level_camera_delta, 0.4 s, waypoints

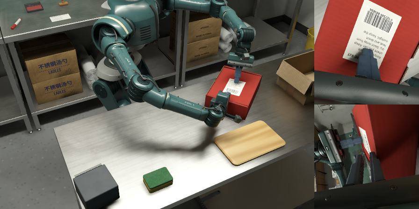R 307 900 1098, 43 22 88, -10 98 -20, 13. L 371 905 1223, -10 94 -32, -96 -1 28, 0. Base. Camera 994, 0 65 76, 100 0 0

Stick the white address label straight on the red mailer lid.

R500502500500500500501 L485502470500500500501 B500500500
